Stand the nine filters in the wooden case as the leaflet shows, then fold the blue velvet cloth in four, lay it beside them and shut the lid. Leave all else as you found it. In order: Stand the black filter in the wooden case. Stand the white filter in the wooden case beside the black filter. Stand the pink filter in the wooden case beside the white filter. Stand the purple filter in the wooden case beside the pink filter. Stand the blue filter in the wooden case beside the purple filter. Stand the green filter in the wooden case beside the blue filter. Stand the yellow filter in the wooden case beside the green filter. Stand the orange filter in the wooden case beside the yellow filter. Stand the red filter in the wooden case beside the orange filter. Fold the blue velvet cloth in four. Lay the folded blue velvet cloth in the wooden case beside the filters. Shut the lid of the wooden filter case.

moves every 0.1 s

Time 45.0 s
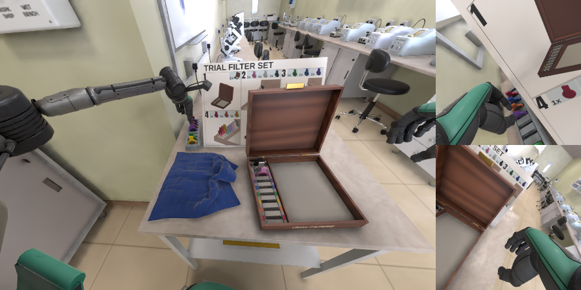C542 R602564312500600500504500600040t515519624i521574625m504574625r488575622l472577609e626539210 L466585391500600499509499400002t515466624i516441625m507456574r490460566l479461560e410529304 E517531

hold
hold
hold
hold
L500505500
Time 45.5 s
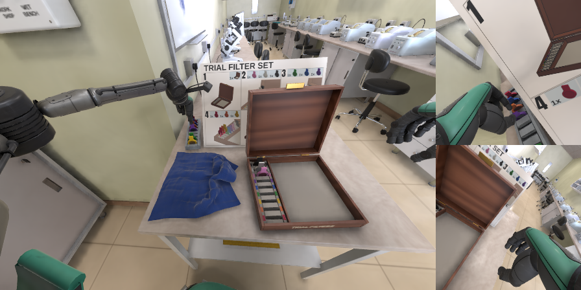C542 R602564312500600500504500600040t515519624i521574625m504574625r488575622l472577609e626539210 L467585391500600500509500400002t515466624i516441625m507456574r490460566l479461560e410529304 E517531

L500511499
L500513499
L500510500
L500505500
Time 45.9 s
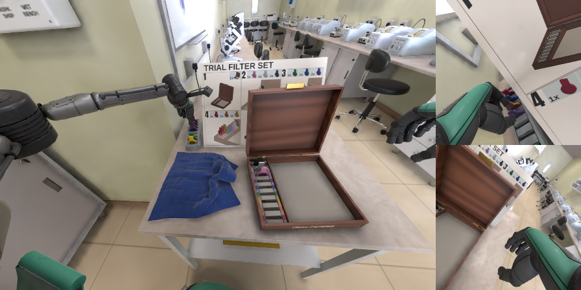C542 R602564312500600500504500600040t515519624i521574625m504574625r488575622l472577609e626539210 L467590391500600500509500400002t515466624i516441625m507456574r490460566l479461560e410531304 E517531

hold
hold
hold
Lt500496500i500503500
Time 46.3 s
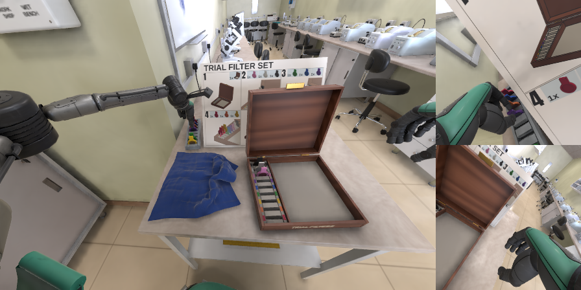C542 R602564312500600500504500600040t515519624i521574625m504574625r488575622l472577609e626539210 L467590391500600500509500400002t515466624i516441625m507456574r490460566l479461560e410531305 E517531

hold
Lt500496500i500504500
Lt500496500i500504500
Lt500496500
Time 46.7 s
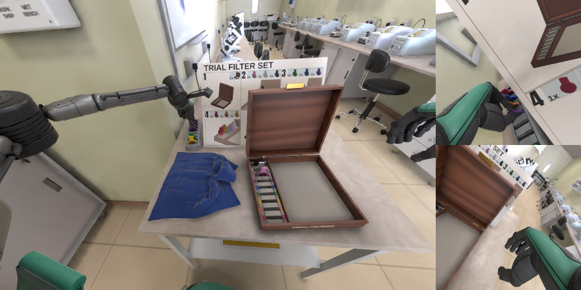C542 R602564312500600500504500600040t515519624i521574625m504574625r488575622l472577609e626539210 L467590391500600500509500400000t515462624i516444625m507456574r490460566l479461560e410531305 E517531

Lt500499499i500501499
Lt500498499i500503499m500500498r500500498l500500498
Lt500496499i501505499m500500497
Lr500500497l501500497
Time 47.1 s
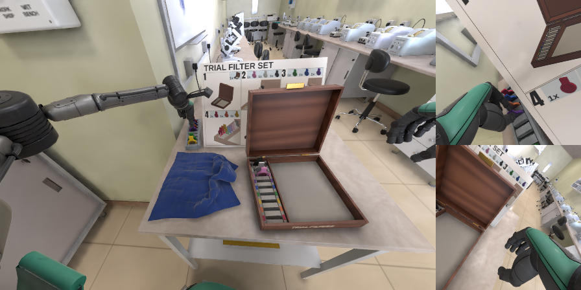C542 R602564312500600500504500600040t515519624i521574625m504574625r488575622l472577609e626539210 L467590391500600500509500400000t515461624i516444626m507456572r490460564l478461558e410531304 E517531

Lm500500498l501499498
L500496500m500500498r499499498
L500490500l500499499
L500482500
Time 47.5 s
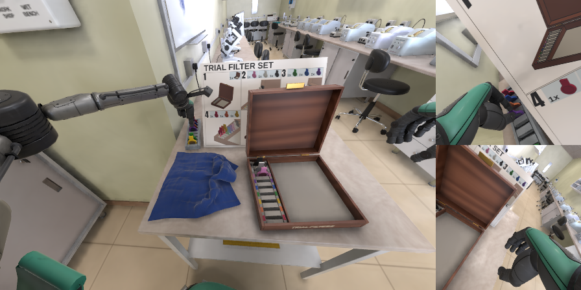C542 R602564312500600500504500600040t515519624i521574625m504574625r488575622l472577609e626539210 L467589391500600500509500400000t515461625i516445626m507456570r490459562l479460556e410531304 E517531

L500475500
L502468496
L505462489
L512468475500501500500e492487493
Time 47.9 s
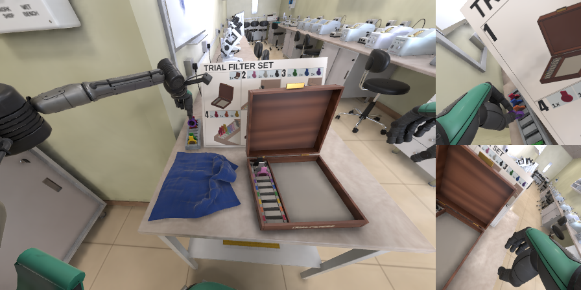C542 R602564312500600500504500600040t515519624i521574625m504574625r488575622l472577609e626539210 L467577389500600500509500400000t515461625i516445626m507456569r490459562l479460556e409528303 E517531

L519482462e490490492
L525495453500501500500e492495494
L530501451499501500500e496498497
L533501452499501500500e503495501
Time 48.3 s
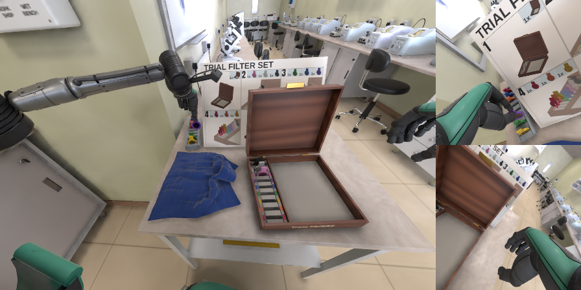C542 R602564312500600500504500600040t515519624i521574625m504574625r488575622l472577609e626539210 L476572372500600501508501400000t515461625i516445626m507456569r490459562l479460556e406525301 E517531

L536501454499502500500t501495499e508493504
L538501455
L540501457
L541501459500501500500
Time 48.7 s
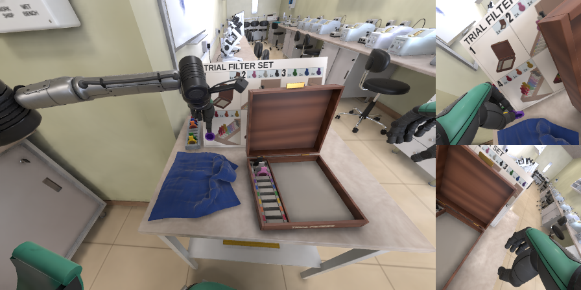C542 R602564312500600500504500600040t515519624i521574625m504574625r488575622l472577609e626539210 L491573354500600500506500400000t515461625i516445626m507456569r490459562l479460556e411522304 E517531

L542501460e529492513
L543501461499502500500e533491513
L544500461e538492513
L544502462e542494512
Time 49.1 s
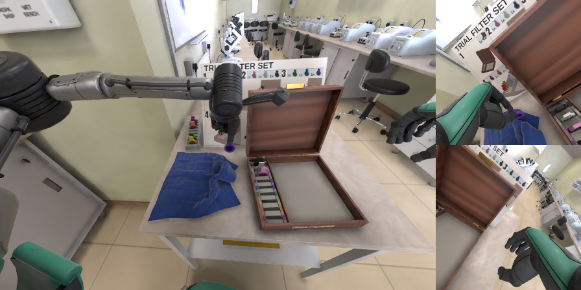C542 R602564312500600500504500600040t515519624i521574625m504574625r488575622l472577609e626539210 L508573339500600500504500400000t515461625i516445626m507456569r490459562l479460556e424520309 E517531

L544502463500501500500e545495510
L542503465e545495507
L537505468500502499500
L530504474
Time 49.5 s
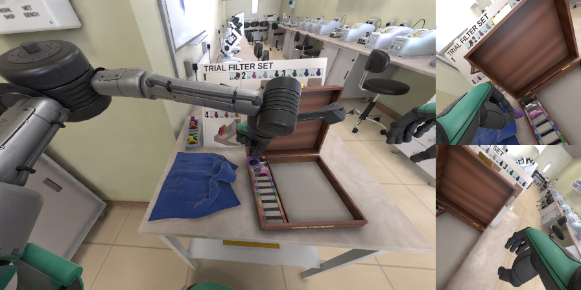C541 R602564312500600500504500600040t515519624i521574625m504574625r488575622l472577609e626539210 L525575325500600500503500400000t515461625i516445626m507456569r490459562l479460556e442518312 E517531

L521504481
L513502489
L506501495
L501500499
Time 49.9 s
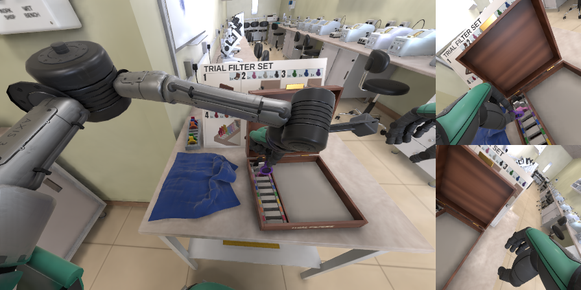C541 R602564312500600500504500600040t515519624i521574625m504574625r488575622l472577609e626539210 L531577319500600500502500400000t515461625i516445626m507456569r490459562l479460556e449519313 E517531

hold
hold
L500507500501498501500
L501514500502496502500
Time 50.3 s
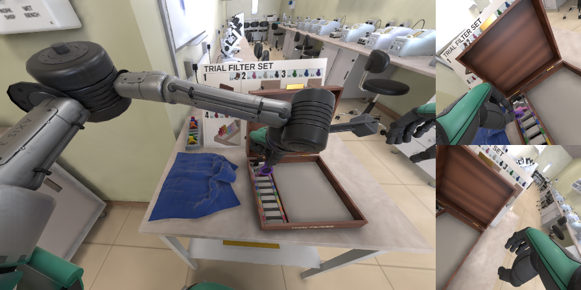C541 R602564312500600500504500600040t515519624i521574625m504574625r488575622l472577609e626539210 L531577320500600501503501400000t515461625i516445626m507456569r490459562l479460556e449519313 E517531

L501520500502495503500
L501520500502496502500t502496498e513505500
L500518500
L500514500
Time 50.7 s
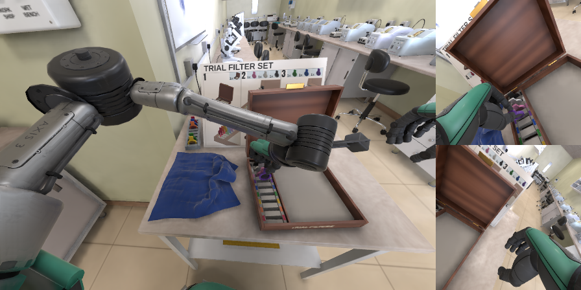C542 R602564312500600500504500600040t515519624i521574625m504574625r488575622l472577609e626539210 L532585320497600503508503400000t516461624i516445626m507456569r490459562l479460556e454521313 E517531

L500511500
L500510500
L500511500
L500510499
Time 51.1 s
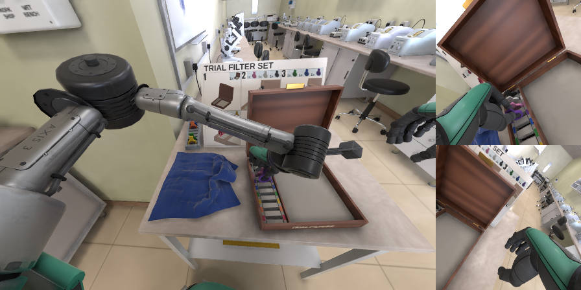C541 R602564312500600500504500600040t515519624i521574625m504574625r488575622l472577609e626539210 L532589320497600503508503400000t516461624i516445626m507456569r490459562l479460556e454524313 E517531

L500506499
hold
hold
Lt499497500i500503499
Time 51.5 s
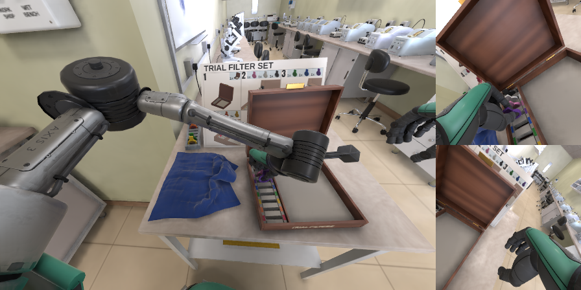C541 R602564312500600500504500600040t515519624i521574625m504574625r488575622l472577609e626539210 L532591320497600503508503400000t516461624i516445626m507456569r490459562l479460556e455525313 E517531

Lt500499500i500501500
Lt500501500i500499500
Li500499500
Lt500502500i500498500
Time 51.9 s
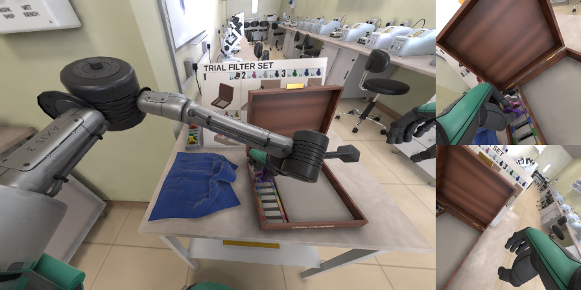C542 R602564312500600500504500600040t515519624i521574625m504574625r488575622l472577609e626539210 L532591320497600503508503400000t516462624i516443626m507456569r490459562l479460556e454525313 E517531

Lt500503500i500497500
L500500500
Lm500500502r500500502l500500501
Ll500500502
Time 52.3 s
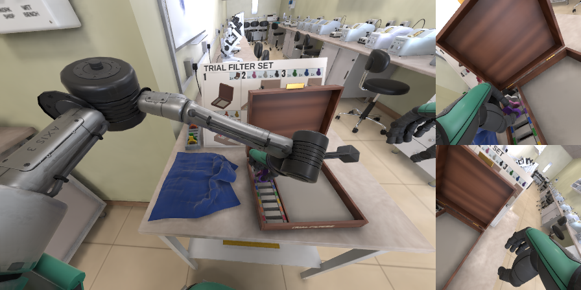C542 R602564312500600500504500600040t515519624i521574625m504574625r488575622l472577609e626539210 L532591320497600503508503400001t516464624i516441626m507456570r490459562l479460556e454525313 E517531

Lt499501500m500501503r500501503
L500498500i499500499m499500502r500500502l500500502
L500491500m499500503r500500502
L498483501
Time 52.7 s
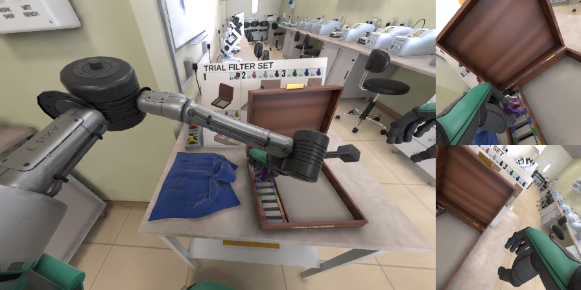C542 R602564312500600500504500600040t515519624i521574625m504574625r488575622l472577609e626539210 L532590320497600503508503400002t515465624i516441625m506456573r490460565l478460558e454524313 E517531

L493477505l501501501
L485477512
L472484522e466491499
L460493530499499500500e456494497
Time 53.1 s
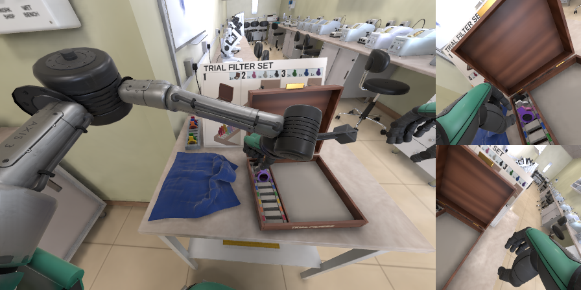C542 R602564312500600500504500600040t515519624i521574625m504574625r488575622l472577609e626539210 L526582324497600503508503400002t515465624i516441625m506456574r490460566l479461559e446521313 E517531

L453499535
L452499536
L452501535500500499500
L453501536500500499500e452505486
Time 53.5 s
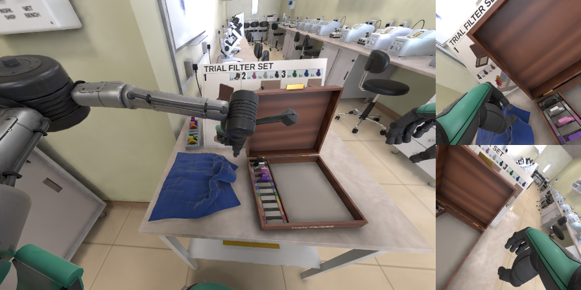C541 R602564313500600500504500600040t515519624i521574625m504574625r488575622l472577609e626539210 L508582338498600502509502400002t515465624i516441625m506456574r490460566l479461559e426522310 E517531

L453500536e457505484
L454500537500500500500e461506483
L455499539500500499500e467506483
L456500541
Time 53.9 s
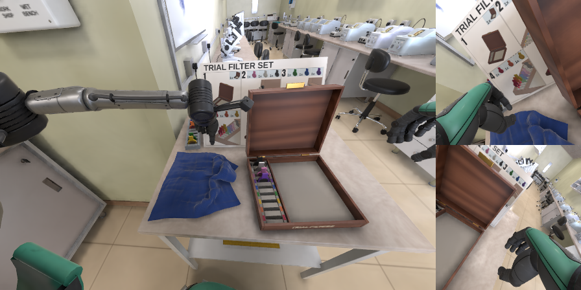C542 R602564312500600500504500600040t515519624i521574625m504574625r488575622l472577609e626539210 L489581353499600501509502400002t515465624i516441625m506456574r490460566l479461559e410524303 E517531

L459500543
L463500546
L468500549499499499500
L472500552e504501503
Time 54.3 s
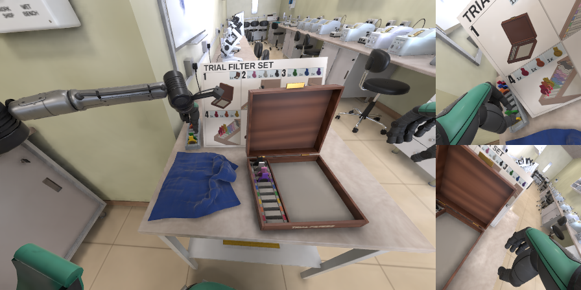C542 R602564312500600500504500600040t515519624i521574625m504574625r488575622l472577609e626539210 L474581371500600500509500400002t515465624i516441625m506456574r490460566l479461559e404527300 E517531

L479500554e513500509
L484500556e520501513
L490502552501500499500e525503516
L493503546
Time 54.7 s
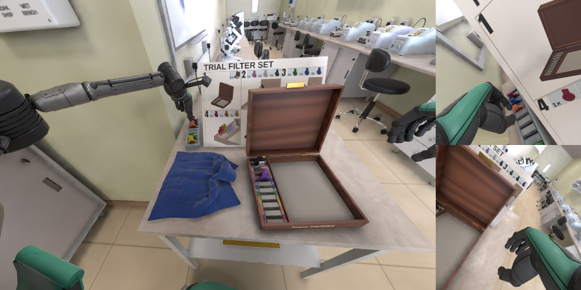C542 R602564312500600500504500600040t515519624i521574625m504574625r488575622l472577609e626539210 L466582393501600500509499400002t515465624i516441625m506456574r490460566l479461559e411527304 E517531

L497508531
L499511517
L501509506
hold
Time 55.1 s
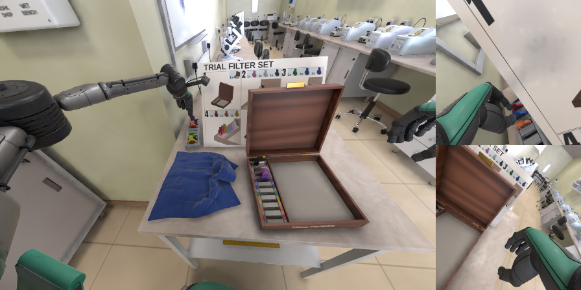C542 R602564312500600500504500600040t515519624i521574625m504574625r488575622l472577609e626539210 L465585402502600500509500400002t515465624i516441625m506456574r490460566l479461559e417529308 E517531

L501500500500500500500
L500500499
hold
L500501499
